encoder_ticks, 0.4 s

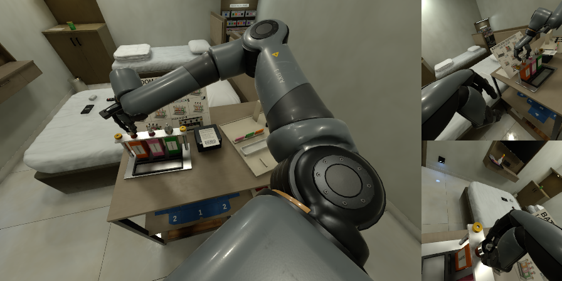R joints 101 58 -100 108 69 -47 64, 631 -46 187, 0 -1 -100, 94 35 0, 25, tips 16 20 123, 25 63 124, 6 61 124, -14 42 57. L joints 62 74 -33 69 121 -86 -28, 617 356 304, -16 -30 -94, -68 72 -12, 12, tips 17 -26 124, 25 -67 125, 6 -44 75, -13 -40 66. Torso joints 611. Base. Head -38 48. Camera 112 -48 564, 53 -41 -74, -61 -79 0
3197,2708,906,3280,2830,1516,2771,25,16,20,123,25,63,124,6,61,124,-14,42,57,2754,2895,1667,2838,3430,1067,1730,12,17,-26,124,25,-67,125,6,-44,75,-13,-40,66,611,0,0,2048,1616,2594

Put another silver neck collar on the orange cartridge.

3184,2703,903,3276,2812,1523,2780,10,19,48,116,24,51,120,6,47,118,-13,43,56,2755,2893,1666,2836,3428,1067,1730,12,17,-26,124,26,-66,125,6,-43,75,-13,-40,66,611,0,0,2048,1617,2594
